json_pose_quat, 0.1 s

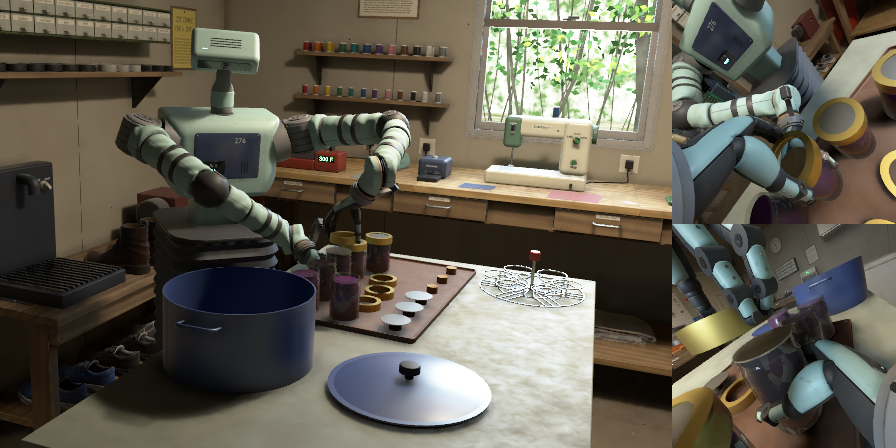R 476 189 44, 64 69 -34, 73 -68 0, 56, tips 13 3 105, 20 71 105, 5 73 105. L 467 197 140, -1 1 -100, 84 54 0, 66, tips 13 0 106, 20 -80 107, 5 -78 105. Base. Camera 2020 -573 571, -88 42 -23, 42 91 5
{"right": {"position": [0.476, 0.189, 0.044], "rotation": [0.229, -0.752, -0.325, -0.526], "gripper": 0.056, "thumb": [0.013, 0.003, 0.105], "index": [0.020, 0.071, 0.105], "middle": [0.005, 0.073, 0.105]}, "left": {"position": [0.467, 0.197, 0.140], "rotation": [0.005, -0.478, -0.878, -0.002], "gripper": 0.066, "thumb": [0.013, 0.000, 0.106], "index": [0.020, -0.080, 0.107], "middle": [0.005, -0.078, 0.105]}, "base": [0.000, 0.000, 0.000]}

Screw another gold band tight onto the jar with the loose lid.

{"right": {"gripper": 0.041, "thumb": [0.014, 0.026, 0.105], "index": [0.019, 0.059, 0.104], "middle": [0.005, 0.058, 0.102]}, "left": {"position": [0.468, 0.184, 0.137], "rotation": [0.001, -0.435, -0.900, 0.004], "gripper": 0.051, "thumb": [0.013, -0.025, 0.106], "index": [0.019, -0.071, 0.108], "middle": [0.005, -0.061, 0.102]}}
